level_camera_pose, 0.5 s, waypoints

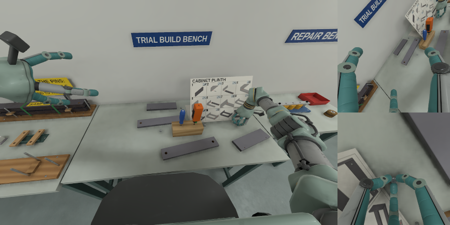R 477 605 499, 0 100 0, -77 0 -64, 12, tips 0 -14 147, 12 7 147, -12 7 147. L -279 178 292, 39 54 75, 88 3 -48, 142, tips 0 82 147, 71 -41 147, -71 -41 147. Base. Camera 623, 0 71 70, 100 0 0
R619651375500600500423500436012t500500500i500500500m500500500 L430544323539554575588503452142t500500500i500500500m500500500 B500500500

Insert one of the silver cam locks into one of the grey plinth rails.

R619650375500600500423500436000t500506497i492496496m508496496
